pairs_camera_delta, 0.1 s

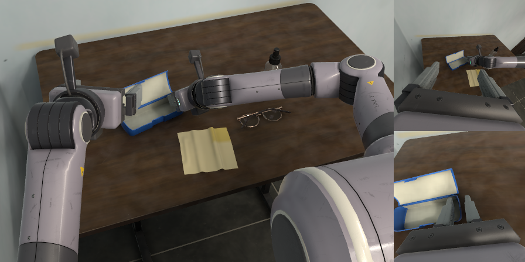R -46 -86 1117, -43 -1 90, 84 -37 39, 28. L -148 -64 716, 7 -29 95, 100 8 -5, 92. Camera 790, 3 -68 -73

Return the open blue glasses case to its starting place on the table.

R: position x=+3 y=-7 z=-13 rotation rx=+0.0 ry=+0.0 rz=-0.1 | L: position x=+0 y=+0 z=+0
